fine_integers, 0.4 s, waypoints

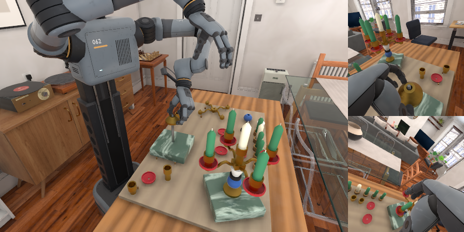R 554 86 404, 0 0 -100, 100 0 0, 96, tips 17 -13 122, 29 106 123, 6 107 125, -18 107 121. L 448 25 157, -19 -43 -88, -96 27 7, 28, tips 18 -18 109, 27 -80 110, 6 -45 63, -14 -43 57. Base. Camera 869 -441 567, -57 63 -53, 75 67 -1
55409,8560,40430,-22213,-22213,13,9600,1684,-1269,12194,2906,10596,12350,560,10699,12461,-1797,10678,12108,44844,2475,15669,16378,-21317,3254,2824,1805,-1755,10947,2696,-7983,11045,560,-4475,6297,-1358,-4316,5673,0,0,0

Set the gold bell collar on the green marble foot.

55372,8543,40453,-22214,-22214,4,9600,1682,-1267,12195,2905,10594,12351,560,10697,12462,-1797,10676,12109,44838,2432,11997,16374,-21322,3269,1346,2285,-4053,9918,2497,-5390,9943,560,-4477,6288,-1344,-4277,5671,-2,0,-2
